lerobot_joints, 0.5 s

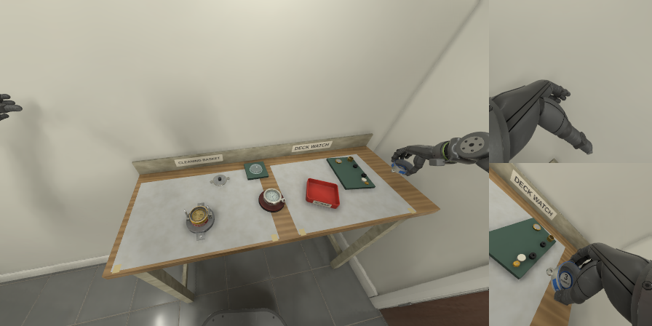R joints 85 82 -89 72 100 -45 -20, 531 -582 106, 8 -6 -100, 99 7 7, 52, tips 13 8 105, 18 71 105, 3 73 105, -11 69 102, -23 69 92. L joints 142 105 -113 108 -102 42 -89, 500 500 367, 79 -58 -22, -58 -81 3, 81, tips 13 10 103, 18 -89 104, 3 -90 105, -11 -90 102, -24 -88 86. Torso joints 685. Base. Camera 135 -3 519, 72 -2 -69, -3 -100 0
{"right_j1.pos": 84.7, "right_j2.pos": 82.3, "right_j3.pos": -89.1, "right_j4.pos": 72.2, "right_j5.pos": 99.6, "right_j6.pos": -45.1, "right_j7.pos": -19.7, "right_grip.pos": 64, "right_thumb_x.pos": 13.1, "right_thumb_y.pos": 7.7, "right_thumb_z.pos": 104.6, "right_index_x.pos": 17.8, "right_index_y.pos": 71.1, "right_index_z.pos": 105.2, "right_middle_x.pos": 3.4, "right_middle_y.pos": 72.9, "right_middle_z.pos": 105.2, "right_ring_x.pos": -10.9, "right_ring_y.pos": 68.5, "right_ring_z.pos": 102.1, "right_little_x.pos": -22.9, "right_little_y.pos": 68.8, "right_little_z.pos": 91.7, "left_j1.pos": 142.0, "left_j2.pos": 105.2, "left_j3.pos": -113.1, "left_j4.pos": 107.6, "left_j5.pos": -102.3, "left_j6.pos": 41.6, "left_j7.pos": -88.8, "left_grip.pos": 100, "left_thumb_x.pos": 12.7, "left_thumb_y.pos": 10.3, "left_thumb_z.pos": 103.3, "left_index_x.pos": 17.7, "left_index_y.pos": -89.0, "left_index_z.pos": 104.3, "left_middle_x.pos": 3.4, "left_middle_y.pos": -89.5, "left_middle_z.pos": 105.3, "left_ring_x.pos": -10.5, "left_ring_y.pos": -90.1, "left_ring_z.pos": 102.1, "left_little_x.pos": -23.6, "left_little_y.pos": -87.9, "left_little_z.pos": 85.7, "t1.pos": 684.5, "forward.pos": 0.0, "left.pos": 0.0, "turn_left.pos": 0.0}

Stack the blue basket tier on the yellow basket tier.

{"right_j1.pos": 84.5, "right_j2.pos": 92.6, "right_j3.pos": -87.5, "right_j4.pos": 113.2, "right_j5.pos": 58.5, "right_j6.pos": -42.1, "right_j7.pos": 28.8, "right_grip.pos": 46, "right_thumb_x.pos": 12.1, "right_thumb_y.pos": 22.7, "right_thumb_z.pos": 103.6, "right_index_x.pos": 17.5, "right_index_y.pos": 63.7, "right_index_z.pos": 104.7, "right_middle_x.pos": 3.6, "right_middle_y.pos": 67.3, "right_middle_z.pos": 104.6, "right_ring_x.pos": -10.8, "right_ring_y.pos": 67.2, "right_ring_z.pos": 102.0, "right_little_x.pos": -23.0, "right_little_y.pos": 69.1, "right_little_z.pos": 91.7, "left_j1.pos": 142.0, "left_j2.pos": 105.1, "left_j3.pos": -113.2, "left_j4.pos": 107.5, "left_j5.pos": -102.4, "left_j6.pos": 41.5, "left_j7.pos": -88.8, "left_grip.pos": 100, "left_thumb_x.pos": 12.7, "left_thumb_y.pos": 10.3, "left_thumb_z.pos": 103.3, "left_index_x.pos": 17.7, "left_index_y.pos": -89.0, "left_index_z.pos": 104.3, "left_middle_x.pos": 3.4, "left_middle_y.pos": -89.5, "left_middle_z.pos": 105.3, "left_ring_x.pos": -10.5, "left_ring_y.pos": -90.1, "left_ring_z.pos": 102.1, "left_little_x.pos": -23.6, "left_little_y.pos": -87.9, "left_little_z.pos": 85.7, "t1.pos": 684.5, "forward.pos": 0.0, "left.pos": 0.0, "turn_left.pos": 0.0}
